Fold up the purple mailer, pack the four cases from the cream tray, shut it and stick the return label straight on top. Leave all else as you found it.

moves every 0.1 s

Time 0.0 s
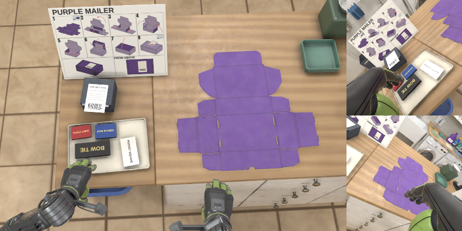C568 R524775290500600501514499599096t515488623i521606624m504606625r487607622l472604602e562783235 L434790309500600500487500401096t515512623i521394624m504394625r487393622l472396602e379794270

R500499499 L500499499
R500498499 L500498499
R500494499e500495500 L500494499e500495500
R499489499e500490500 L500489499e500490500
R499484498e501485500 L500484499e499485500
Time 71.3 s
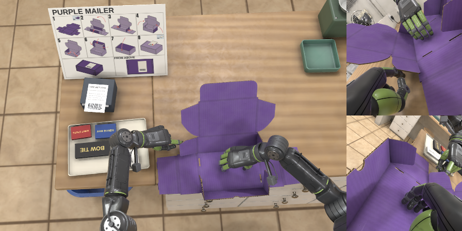C568 R556841336498600500400498502058t516512624i522586625m505582624r487585622l473587609e637814293 L493845355525597507407526474000t533422595i529390622m506460564r491463558l478463554e459794277

L503490470
L508486472i500500499
L517484479
L525486485
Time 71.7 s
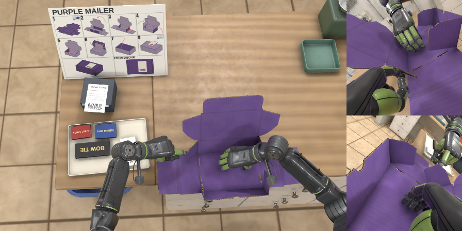C568 R556841336498600500400498502058t516511624i522586625m505582624r487585622l473587609e637814293 L497840344524597507407526474000t533422595i528391621m506460564r490463558l478463554e448792266

L530490492i501499500
L533495497
L532501504e508501511
L529505509
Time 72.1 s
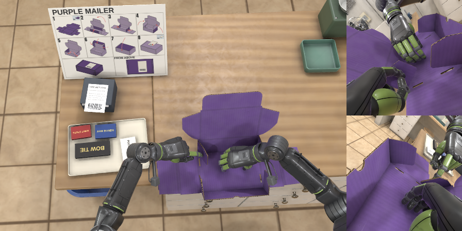C568 R556841336498600500400498502058t516512624i522586625m505582624r487585622l473587609e637814293 L510839344525597507407526474000t533422595i529392622m506460564r491463558l478463554e449792267

L523508512i500498500
L516511512
L512511512
L510511512500500500500i500499499
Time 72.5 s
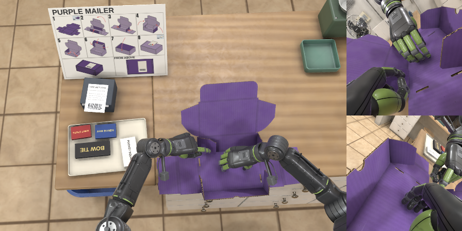C568 R556841336498600500400498502058t516512624i522586625m505582624r487585622l473587609e637814293 L517843349525597507407526474000t533422595i529390622m506460564r491463558l478463554e455794273

L507507508
Li500499499
L497495495i499500500
L491488488
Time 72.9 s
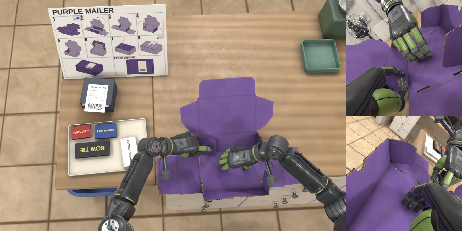C568 R556841336498600500400498502058t516512624i522586625m505582624r487585622l473587609e637814293 L517843349525597507407526474000t533422595i529389621m506460564r490463558l478463554e457795274

L486485484i499501501
L483486485
L481490488i499501501
L478493492i500501500e489493488
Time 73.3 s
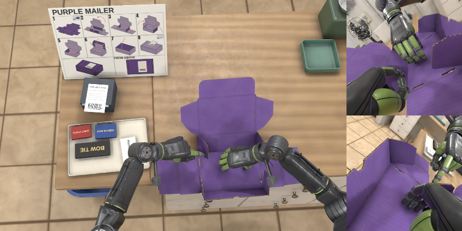C568 R556841336498600500400498502058t516512624i522586625m505582624r487585622l473587609e637814293 L509839343525597507407526474000t533422595i528390622m506460564r490463558l478463554e450792268

L476497496e492494492
L475499499
L484500500
L494500500
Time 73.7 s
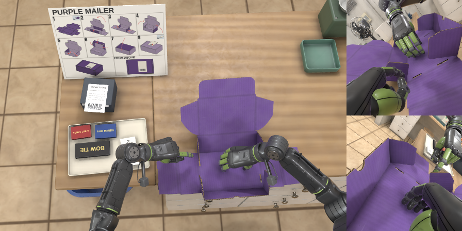C568 R556841336498600500400498502058t516512624i522586625m505582624r487585622l473587609e637814293 L500838343525596507407526474000t533422595i529390621m506460564r491463558l478463554e447791265

hold
hold
hold
hold
hold
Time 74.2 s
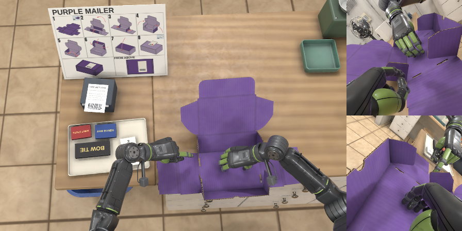C568 R556841336498600500400498502058t516512624i522586625m505582624r487585622l473587609e637814293 L500838343525597507407526474000t533422595i529390621m506460564r490463558l478463554e447791265

Le503509499
Le505517498
L501500500e506519498
Le507518499
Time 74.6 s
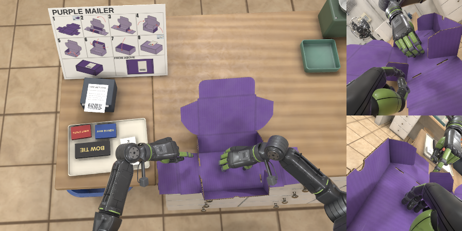C568 R556841336498600500400498502058t516512624i522586625m505582624r487585622l473587609e637814293 L500838343525597507407526474000t533422595i529390621m506460564r491463558l478463554e449796264

Le509519499
Le510520499
Le511520500
Le512519500
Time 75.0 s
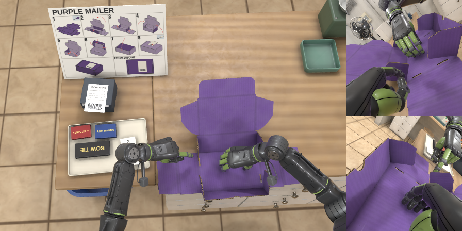C568 R556841336498600500400498502058t516512624i522586625m505582624r487585622l473587609e637814293 L500838343525597507407526474000t533422595i529390621m506460564r491463558l478463554e453805264

Le513519501
Le515519502
R505511499 L498502488500498500500e508521488
R505510499 L493504467500495499500e491518463
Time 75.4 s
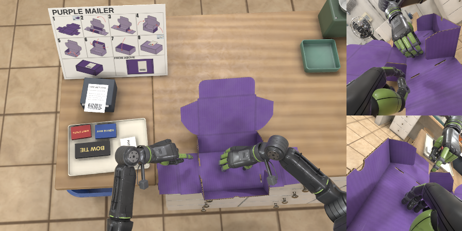C568 R556841336498600500400498502058t516512624i522586625m505583624r487585622l473587609e637814293 L499839339525596508408527472000t533422595i529390621m506460564r491463558l478463554e458813262

L489506451501493499500
L488506447501491498500
L489506453502489496500
L490505463505486493500
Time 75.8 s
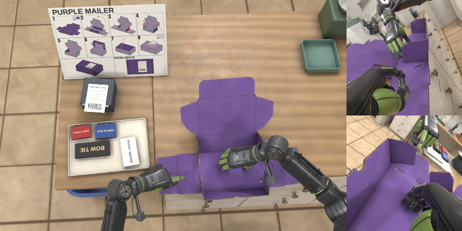C568 R556841335498600500400498502058t516512624i521586625m505583624r487585622l473587609e637814293 L494842319528595515414532459000t533422595i529390621m506460564r490463558l478463554e448816236

L490505469506483490500
L489505471507482490500e501499437
L489505472507482490500e511504438
L490507471507481489500e526513438
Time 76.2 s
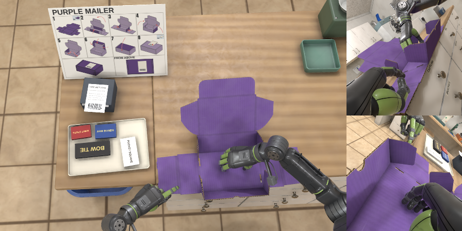C568 R556841335498600500400498502058t516512624i521586625m505583624r487585622l473587609e637814293 L489843307536587534434549443000t533422595i529390621m506460564r490463558l478463554e448816209

L490510469508479489500
L493517470509481490500
L498526474510485491500
L502536482509490493500
